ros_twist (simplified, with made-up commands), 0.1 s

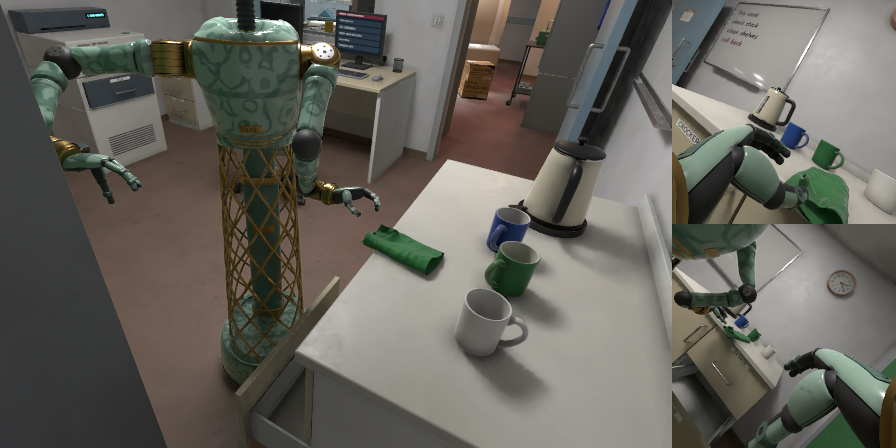R 339 -261 1020, 22 52 -83, 34 76 56, 81, tips 13 -11 103, 18 89 104, 4 89 105. L 266 293 924, 93 33 -14, 30 -93 -22, 41, tips 13 -13 105, 18 -66 106, 4 -66 106. Camera 1094 84 1440, -82 13 -56, 12 99 6

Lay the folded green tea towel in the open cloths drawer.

right_twist: {linear: {x: 0.000, y: 0.000, z: 0.000}, angular: {x: 0.00, y: 0.00, z: 0.00}}
right_gripper: {position: 0.081}
right_thumb: {thumb_x: 0.000, thumb_y: 0.000, thumb_z: 0.000}
right_index: {index_x: 0.000, index_y: 0.000, index_z: 0.000}
right_middle: {middle_x: 0.000, middle_y: 0.000, middle_z: 0.000}
left_twist: {linear: {x: 0.013, y: -0.020, z: -0.017}, angular: {x: 0.39, y: 0.51, z: -0.13}}
left_gripper: {position: 0.044}
left_thumb: {thumb_x: 0.000, thumb_y: 0.000, thumb_z: 0.000}
left_index: {index_x: 0.000, index_y: -0.018, index_z: 0.000}
left_middle: {middle_x: 0.000, middle_y: -0.020, middle_z: 0.000}
